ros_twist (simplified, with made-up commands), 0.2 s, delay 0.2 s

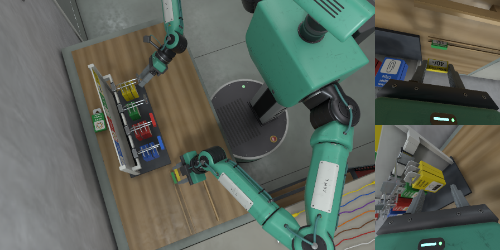R 561 -229 1006, 85 18 -50, -21 -74 -63, 62. L 592 186 991, 59 -5 -80, 9 100 1, 48. Base. Camera 595 251 2051, -11 -21 -97, -90 44 1

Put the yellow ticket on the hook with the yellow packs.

right_twist: {linear: {x: 0.001, y: -0.084, z: -0.087}, angular: {x: 1.03, y: 0.99, z: -0.31}}
right_gripper: {position: 0.062}
left_twist: {linear: {x: -0.062, y: -0.256, z: 0.109}, angular: {x: 0.00, y: -0.02, z: 0.01}}
left_gripper: {position: 0.043}
cmd_vel: {linear: {x: 0.000, y: 0.000}, angular: {z: 0.00}}
